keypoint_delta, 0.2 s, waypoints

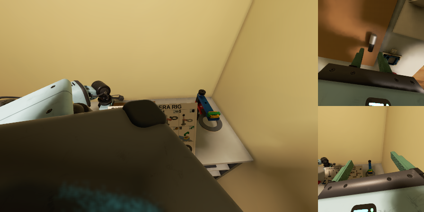R 297 29 33, -2 7 100, 98 -20 3, 110. L -303 516 451, -4 100 0, 7 0 -100, 41. Base. Head 57 43. Camera 1400, 0 69 73, 100 0 0

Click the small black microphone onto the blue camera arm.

R500500500 L500528500500501501500500501 B500500500 E499500
